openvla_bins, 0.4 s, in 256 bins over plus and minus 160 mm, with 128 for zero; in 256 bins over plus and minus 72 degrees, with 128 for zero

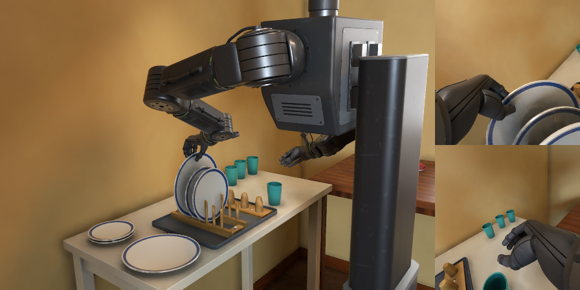R 254 64 1557, -80 56 21, 10 -23 97, 18, tips 12 24 104, 18 55 105, 4 55 105, -11 55 102, -23 57 92. L -75 43 1374, -21 85 49, 61 50 -61, 1, tips 13 -33 104, 17 -48 105, 4 -46 105, -11 -43 103, -23 -44 91. Base. Camera 1386, -3 -97 -23

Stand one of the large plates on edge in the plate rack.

128 128 128 128 128 128 57 128 128 128 128 128 128 128 128 128 128 128 128 128 128 128 128 128 128 128 128 128 56 128 137 128 128 121 128 128 122 128 129 122 127 127 120 128 128 128 128
